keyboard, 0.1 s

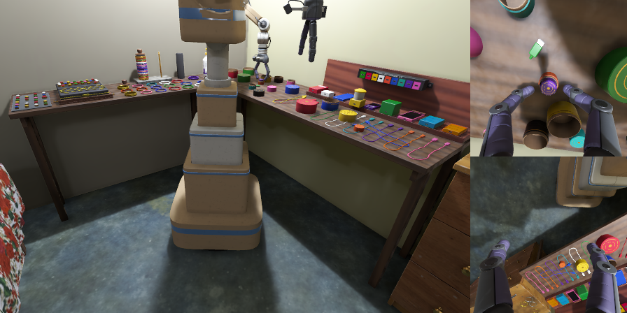R 229 107 877, 0 100 0, 0 0 100, 126, tips 0 -74 146, 0 74 147. L 183 365 1723, 3 100 -2, -73 3 69, 48, tips 0 32 146, 0 -32 147. Base. Camera 1142, 1 49 87, 100 -3 0

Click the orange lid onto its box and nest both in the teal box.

L> d7 r8 s2 e1 z2
